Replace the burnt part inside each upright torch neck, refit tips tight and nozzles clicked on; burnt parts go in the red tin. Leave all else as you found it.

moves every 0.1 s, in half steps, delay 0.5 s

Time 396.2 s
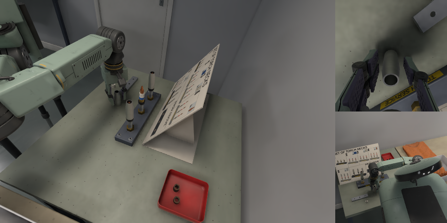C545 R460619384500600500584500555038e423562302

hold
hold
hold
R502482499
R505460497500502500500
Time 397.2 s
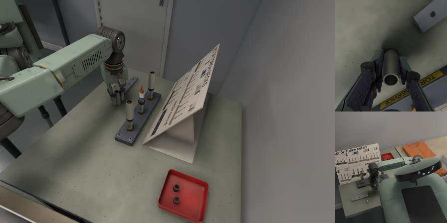C545 R461616384500600500584500555024e423560302

R547412476
R547414476
R547416476
R549432475
R550452473499502498500
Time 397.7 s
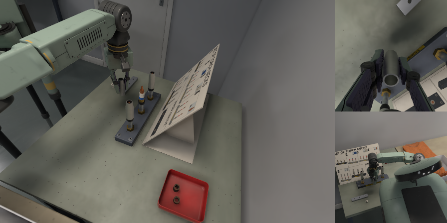C545 R469595379500600500590500544024e421550305

R544480478499510498500e513496512
R537500482499518498500
R522514490500518500500
R510516495500514500500
R502512499
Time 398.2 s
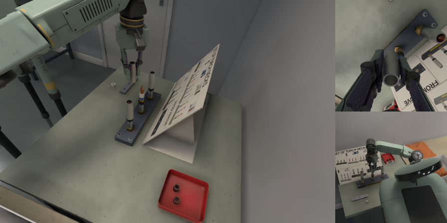C545 R481575373499600501590501543024e424543310

hold
hold
hold
R499510502
R499522502
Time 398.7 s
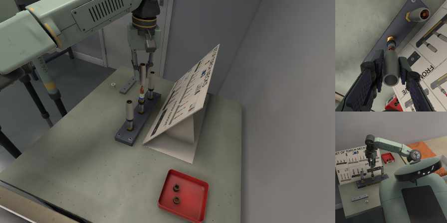C545 R488576370500600500595500532024e425544311

R500530500
R500528500
R500522500
R500518500
R500516500
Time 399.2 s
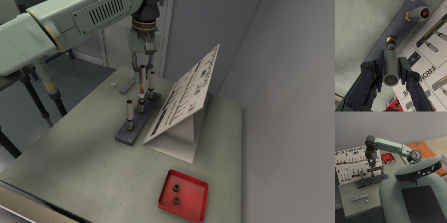C545 R488578370500600500595500532024e425545310

R500514500
R500510500
R500508500
R500506500
R498506499
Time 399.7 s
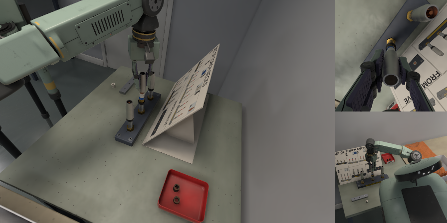C545 R488585370500600500595500532024e425547309

R498506499
R500504500
hold
hold
R500500500
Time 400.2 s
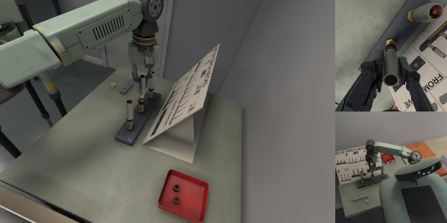C545 R487587370500600500595500532024e425548308

hold
R500502500
R500506500
R500512500
R500514500
R500512500
R500510500
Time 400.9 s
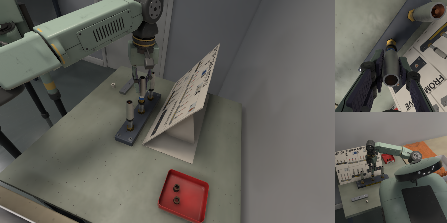C545 R488588370500600500595500532024e425548308

R500508500
R498506499
R498506499
hold
hold
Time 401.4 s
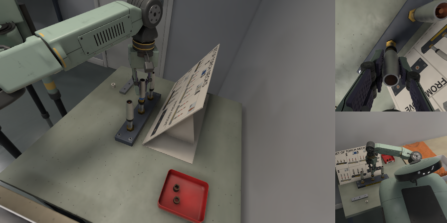C545 R488591370500600500595500532024e425550308

hold
R499504502
R499512502
R500516500
R502514501
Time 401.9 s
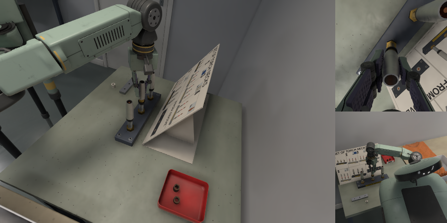C545 R487592370500600500595500532024e425550307

R500516500
R500518500
R500518500
R500520500e503516497
R500522500
R500520500
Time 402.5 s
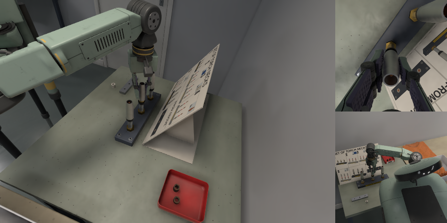C545 R488595370500600500595500532024e425551307

hold
hold
R500510500
R500502500
R500498500
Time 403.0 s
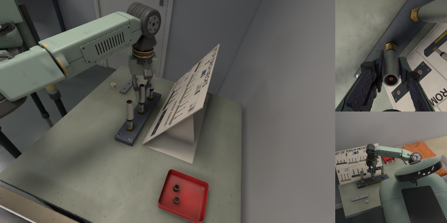C545 R488596370500600500595500532024e426553307

R500494500
R500492500
hold
hold
R499496502
R499500502500500500518
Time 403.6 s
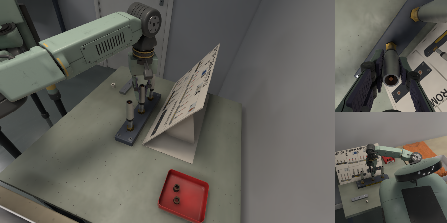C545 R488596370500600500595500532024e425553307

hold
hold
hold
hold
hold
hold
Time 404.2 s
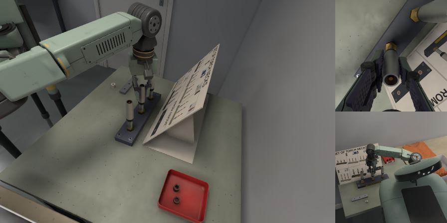C545 R488596370500600500595500532030e426553307

hold
R500484500
R500464500
R500440500
R499428502
R505432512
R511440528
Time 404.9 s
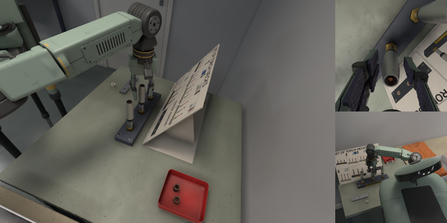C545 R488595370500600500595500532042e426552307

R518458553500496500500e537478544
R523470571500490500500e549484554
R524482576498484499500e549490554
R521492569498480499500
R518506553500478500500
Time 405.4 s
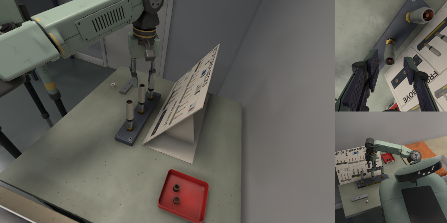C545 R489578374500600500595500532042e427544312

R514518537502478499500
R506524521502480499500
R502520509500486500500
R499510502500492500500
R500504500
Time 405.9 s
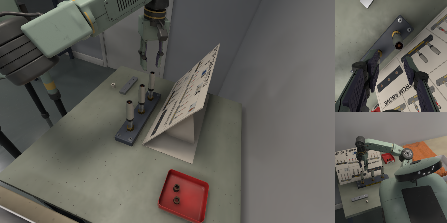C545 R494575389499600499589501545042e438542325

hold
hold
R500522500
R499542502
R500550500
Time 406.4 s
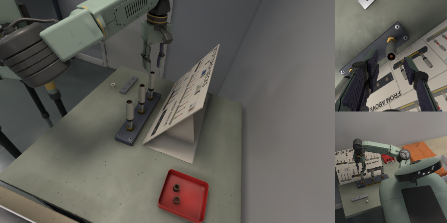C545 R495579392500600500584500554042e440544325

R502544501
R501540498
R500536500
R500530500
R500526500
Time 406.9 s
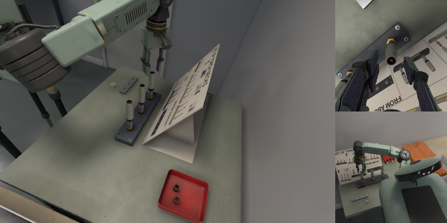C545 R495586392500600500584500554042e441547324

R500520500
R500512500
R500506500
hold
hold
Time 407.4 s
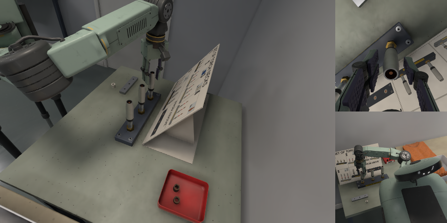C545 R495595392500600500584500554042e441551322

R500500500500500500460
R500500500500500500460
R500500500500500500460
hold
hold
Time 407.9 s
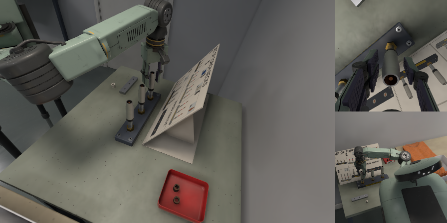C545 R495596392500600500584500554042e441552322

hold
hold
hold
hold
hold
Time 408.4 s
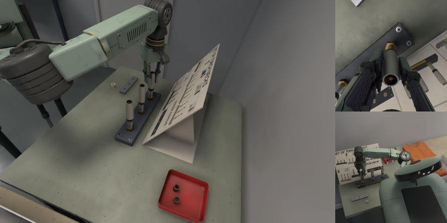C545 R495596392500600500584500554025e441552322

hold
hold
R500480500
R500460500
R500438500
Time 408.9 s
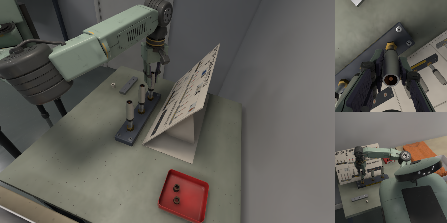C545 R495596392500600500584500554024e441552322

R500428500e496472513
R500436500e498476514
R498440499e498476514
R490440499
R477450500
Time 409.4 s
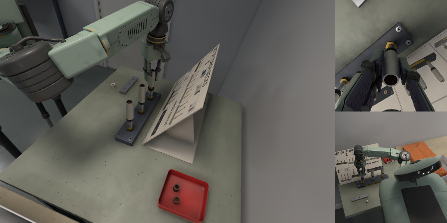C545 R495588392500600500584500554024e441549323

R462482495498504499500
R446514492500508500500
R436550492500514500500
R431572492502516501500
R429584492499518502500e470530452
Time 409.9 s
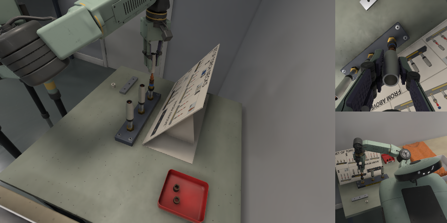C545 R492574392500600500584500554024e439542326

R433586493501516502500
R440588493501514502500
R446592492499512502500
R462586495
R477578500
